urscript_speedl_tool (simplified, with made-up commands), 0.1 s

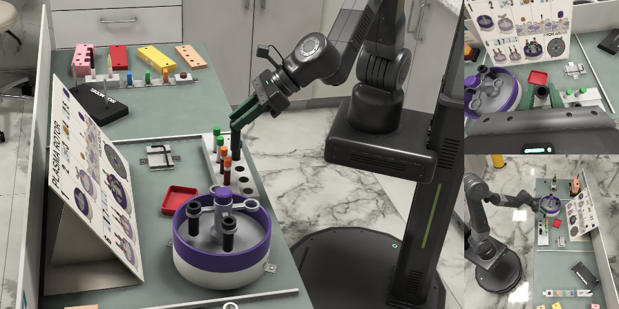R 37 724 1204, -73 67 -12, -16 0 99, 28. Base. Camera 932, 2 56 83, 100 -4 0

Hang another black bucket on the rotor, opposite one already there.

speedl(in_tool([0.117, -0.208, 0.016, 0.08, -0.02, -0.08]), a=5)
rq_move(202)
set_base([0.000, 0.000, 0.00])
